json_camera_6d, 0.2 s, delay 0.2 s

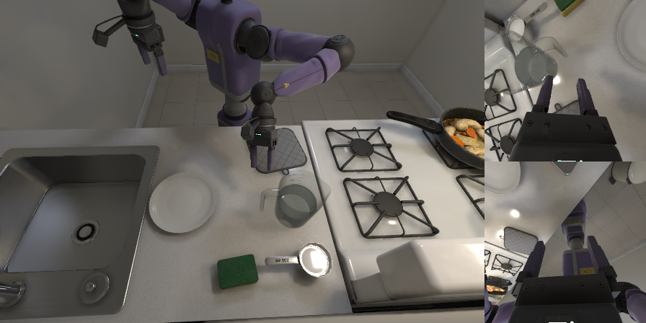R -235 -260 587, -2 58 81, -74 -56 38, 68. L 53 7 585, 0 97 26, -84 -13 52, 38. Camera 623, 2 -58 -81
{"right": {"position": [-0.235, -0.260, 0.587], "rotation": [-0.677, 0.592, -0.437, -0.736, -0.559, 0.382], "gripper": 0.068}, "left": {"position": [0.053, 0.007, 0.585], "rotation": [-0.538, 0.220, -0.814, -0.843, -0.135, 0.521], "gripper": 0.038}}

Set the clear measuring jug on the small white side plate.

{"right": {"position": [-0.235, -0.260, 0.587], "rotation": [-0.677, 0.592, -0.438, -0.736, -0.559, 0.383], "gripper": 0.068}, "left": {"position": [0.053, 0.036, 0.585], "rotation": [-0.509, 0.092, -0.856, -0.860, -0.020, 0.510], "gripper": 0.038}}
